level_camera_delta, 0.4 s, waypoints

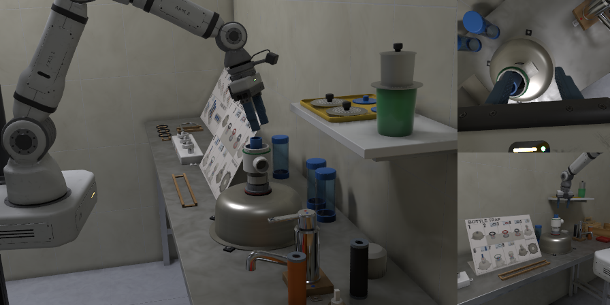R 62 334 1400, 28 96 -10, -34 0 -94, 63. Base. Camera 1450, -1 28 96, 100 5 0

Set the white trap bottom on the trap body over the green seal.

R541588381481516459531 B500500500
